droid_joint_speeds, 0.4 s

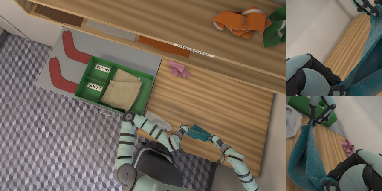R joints 44 72 -20 126 102 -75 27, 464 -195 950, 7 8 -99, 64 76 11, 0, tips 13 33 105, 18 44 106, 2 40 106. L joints 83 41 -67 129 66 -105 113, 458 -13 938, 22 -9 -97, -90 37 -24, 0, tips 14 -31 106, 19 -42 105, 4 -41 106. Torso joints 190. Base. Camera 343 229 2073, 19 8 -98, 39 -92 0

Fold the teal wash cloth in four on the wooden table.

[-0.02, 0.35, 0.30, 0.15, 0.28, 0.07, 0.15, 1.00, 0.000, 0.000, 0.000, 0.000, 0.000, 0.000, 0.000, 0.000, 0.000, 0.39, 0.09, 0.21, 0.04, 0.70, -0.23, 0.17, 1.00, 0.000, 0.000, 0.000, 0.000, 0.000, 0.000, 0.000, 0.000, 0.000, 0.000, 0.000, 0.000, 0.000]
